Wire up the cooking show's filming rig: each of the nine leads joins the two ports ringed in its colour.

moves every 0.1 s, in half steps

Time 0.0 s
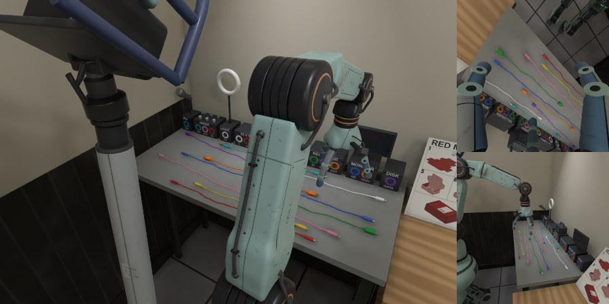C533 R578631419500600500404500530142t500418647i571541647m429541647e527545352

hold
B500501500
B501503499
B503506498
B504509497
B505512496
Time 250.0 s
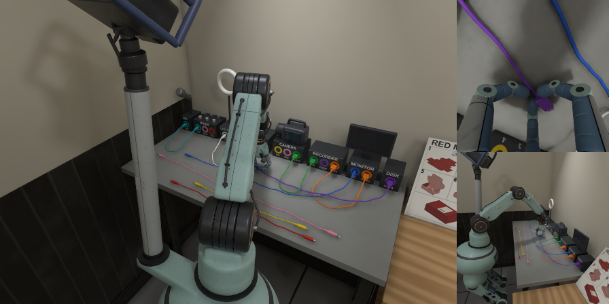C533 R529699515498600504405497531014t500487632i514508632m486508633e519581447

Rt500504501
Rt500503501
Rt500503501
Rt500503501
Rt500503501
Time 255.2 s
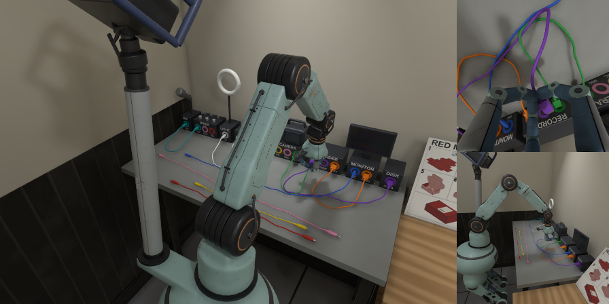C533 R581678483503598517499483599000t500500631i511508631m491505631e536562420

R541538490503524502500
R529546504502512501500
R518548513500504500500
R509540511
R504526508
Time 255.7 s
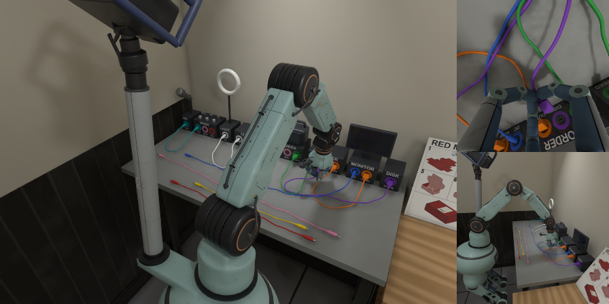C533 R587690485503598517507483598000t500500631i511508631m491505631e543570425

R501514506
R500510503
R502504501
hold
hold
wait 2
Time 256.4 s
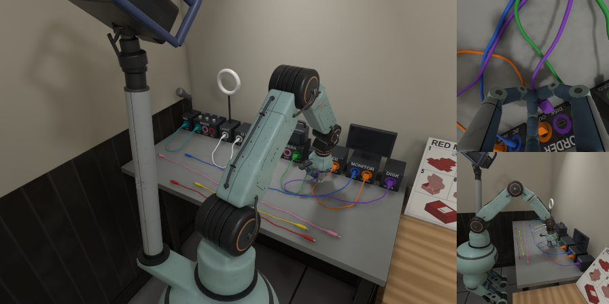C533 R588692485504598517507482598000t500500631i511508631m491505631e544571426

R504500508
R510498517
R514498525501500498500
R518500530
R519498531
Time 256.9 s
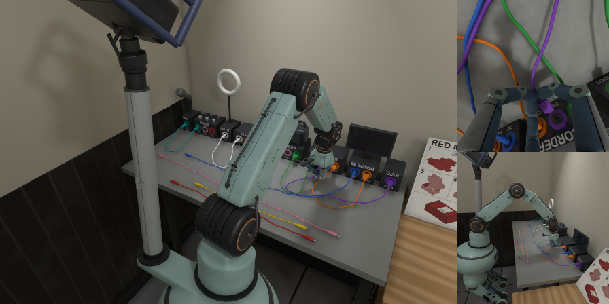C533 R591691491504598518507482598000t500500631i511508631m491505631e545574429

R516498529
R512500521500500497500
R508500513
R506500509
R505500506
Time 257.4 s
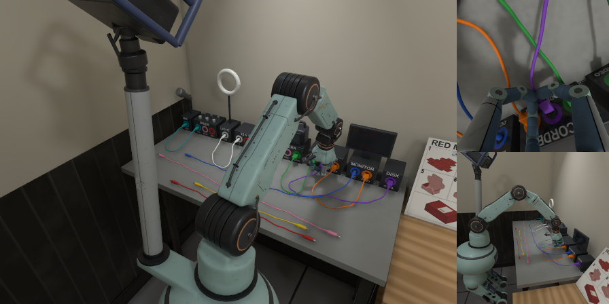C533 R594691496505598517507482598000t500500631i511508631m491505631e546578431

R504500505
R504500505
R502502504
R502502504
R502500504
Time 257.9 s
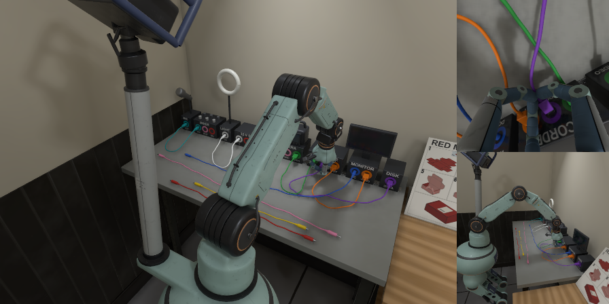C533 R595691497505598518507482598000t500500631i511508631m491504631e547579432

R504500505t500512491i484489487m515492488
Rt500513489i482488485m517491486
Rt500515487i480487482m519490483
Rt500516486i479486481m520490482
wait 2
R502498504504500498500
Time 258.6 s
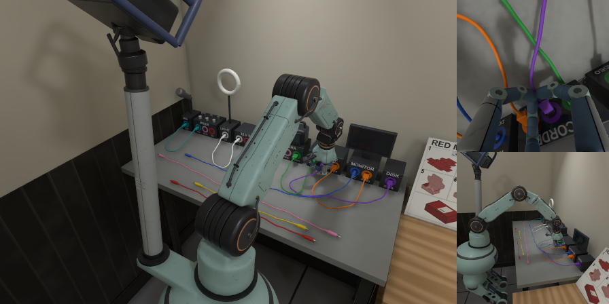C533 R595691497505598518507482598000t500500631i511508631m491504631e547579432

R504496505508500496500
R505494506509500494500
R506494509510500493500
R507496510509502494500
R508498513506502495500
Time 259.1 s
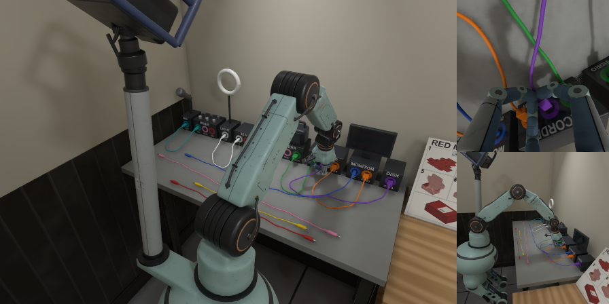C533 R595690497510596525506474596000t500500631i511508631m491504631e546576430

R509498514505500496500
R511498515505500496500
R512498518506500495500
R513498519508500496500
R515496521
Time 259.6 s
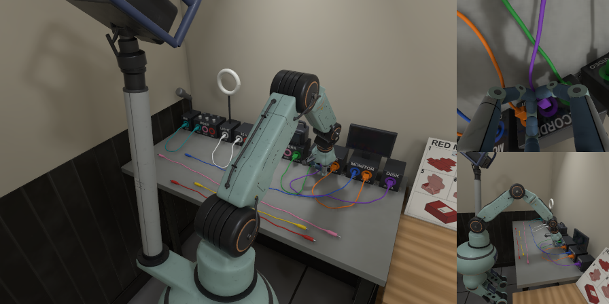C533 R595690498512595530505469595000t500498631i511506631m491503631e545575430

R513498519505500496500
hold
hold
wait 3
R507498510
R505498506
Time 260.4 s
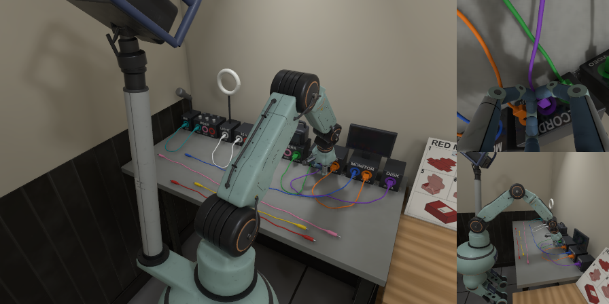C533 R596690499513594532504467594000t500498631i511506632m491503631e545575429

R503498502
R500498500m519491482
R500498497t500515489i483489485m516492486
R500498497t500512491i485491488m514494489
Rt500510493i488492491m511495492
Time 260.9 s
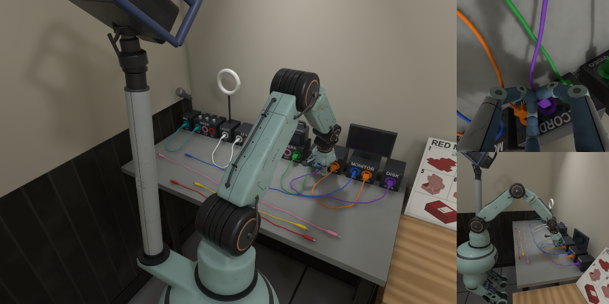C533 R596690499514594532504467594000t500499632i511508632m491504632e545574429

Rt500507496i491494494m508497495
Rt500505497i495496496m504499497
Rt500504498i495496497m504499498
Rt500504497
Rt500505497i494495496m505498497
Rt500505496i493495495m506497496
Rt500506495i492494494m507497495
hold
Rt500500497i495496496m504499497
Rt500490499i500499498m498502499
Rt500483500i504501500m494504501
Rt500483500
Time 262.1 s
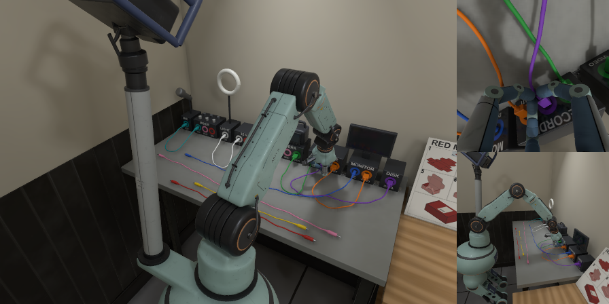C533 R596690499514594532505467594008t500491632i513508632m488505631e545574429

R498500499t500487501i504502500m495504502
Rt500496500i502501500m497503501
Rm498503501
Rt500501500
R498492496t500501500m499502500
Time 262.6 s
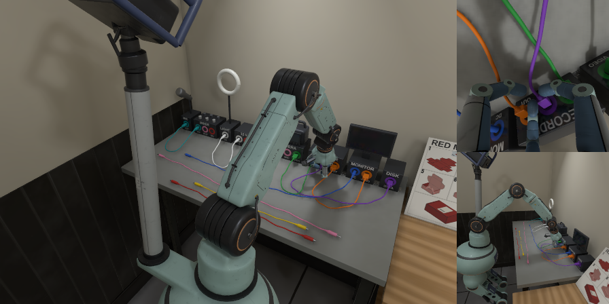C533 R596690498514594532504467594022t500481632i516509633m483510633e545574429

R496482492
R491468486
R484456478m501499500
R471446472498498499500
R455442470497494500500
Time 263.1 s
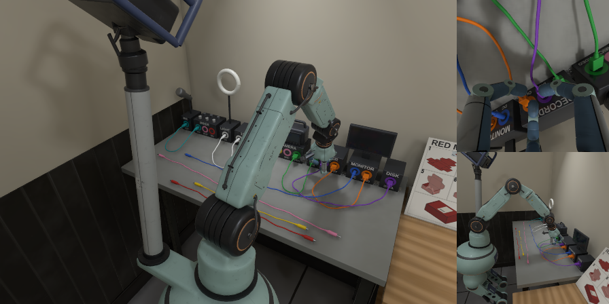C533 R592680494514594532504467594022t500481632i516509633m483510633e540566423

R431456492496484499500
R413480518492474497500
R405494535490470497500
R405498540490468497500
R405500540491468499500
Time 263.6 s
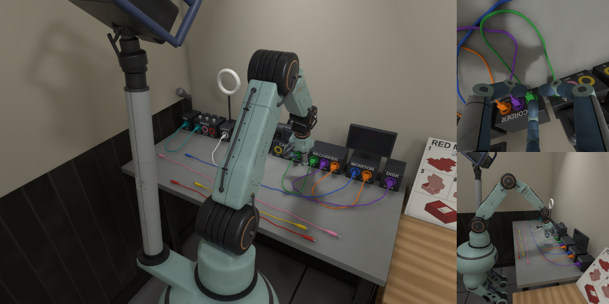C533 R568674498510596528481474595021t500481632i516509633m484510633e529560422

R405500540494468498500
R404500541494468498500
R405500540493468500500
R402502540493468500500
R404502541494468498500
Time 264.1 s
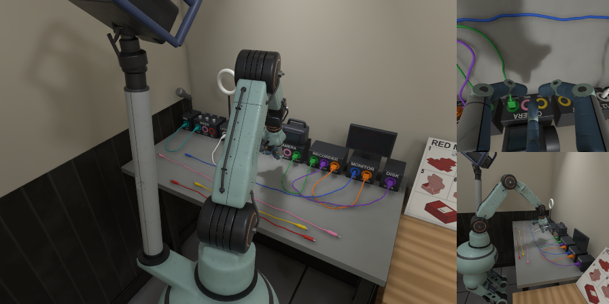C533 R542674508504597523453481586021t500481632i516509633m484510633e520561428

R402500540494468498500
R405500540494468501500
R406500541496468502500
R406502541496468502500
R402500540496466502500
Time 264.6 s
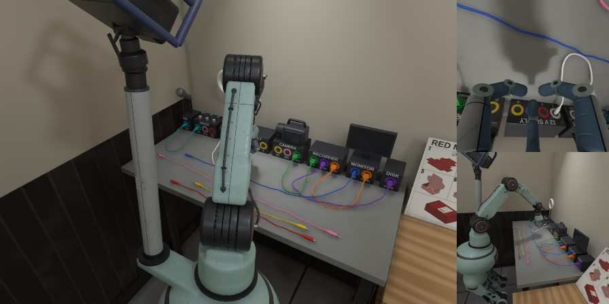C533 R515674519499598519429486569021t500481632i516509633m484510633e511565435

R402500540497466500500
R405500540497468500500
R404502541496468502500
R404502541498468503500
R405502540499468502500
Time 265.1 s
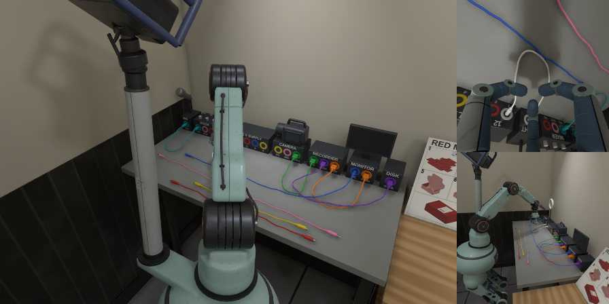C533 R488675530493599514411488544021t500481632i516509633m484510633e500574444

R405502540499468502500
R405504540498468503500
R408508539499472504500
R409514538500478503500
R423520531502488501500
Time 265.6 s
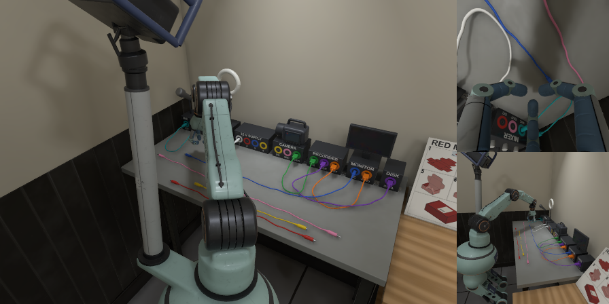C533 R462676540488599509403487519021t500481632i516509633m484510633e488589454

R444524523502496501500
R464520516
R476514510
R486508505
R492504504
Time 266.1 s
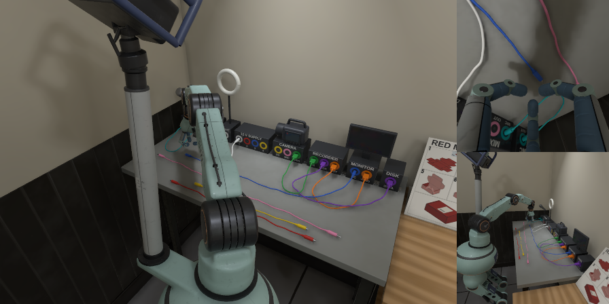C533 R452681544488599509402486517021t500481632i516509633m484510633e482599457

hold
hold
hold
hold
hold
R501508498t500497500i503502500m498501500
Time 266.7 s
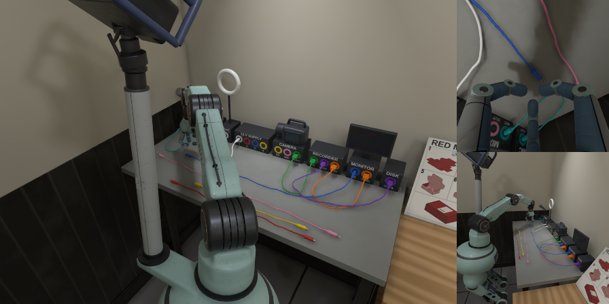C533 R452681545488599510402486517022t500481632i516509633m484510633e482599457

R501520498
R502538497
R502552497499498502500
R502552497
R501546498
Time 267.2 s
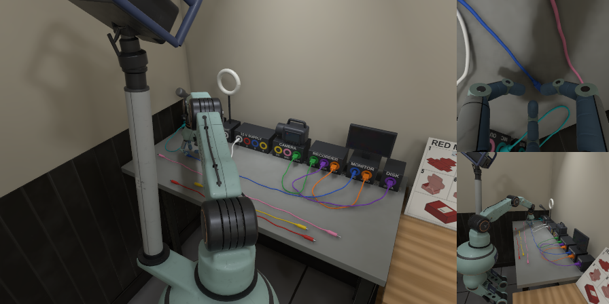C533 R452693544487599509402486516027t500478633i519511633m482511633e482603459

R500534500
R500524500
R500516500
R500514500
R500510500
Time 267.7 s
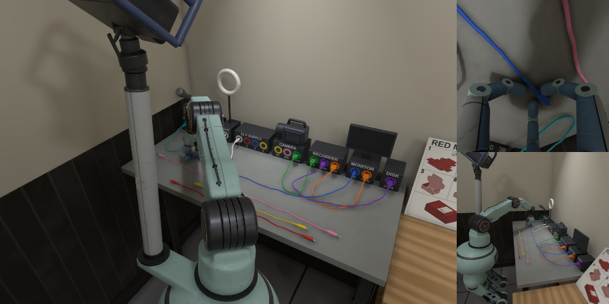C533 R452698544487599509402486516027t500479632i519511633m482511633e482606460

R499508502
hold
hold
R497506500500500500500t500504502i496497500m505497500
hold
Ri496497500
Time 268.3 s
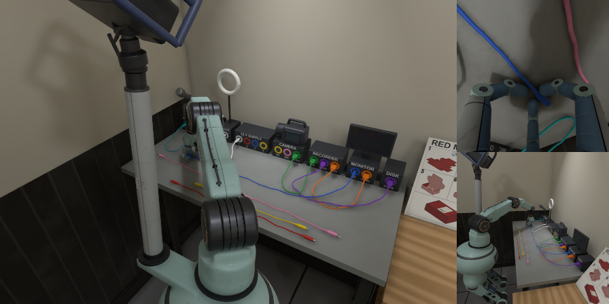C533 R452698544488599509402486516020t500483631i517509633m485509633e482607460

Rt500502502i495498500m505497500
Rt500502502i495498500m505497500
Ri495498500m505497500
Rt500503501i500500499m501500499
Rt500503501
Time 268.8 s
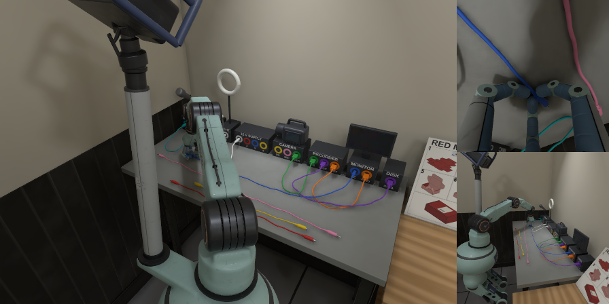C533 R452698544487599509402486516011t500487632i513507633m489506634e482607460

Rt500504501
Rt500503501
Rt500503501
Rt500503501
Rt500499501m501499500
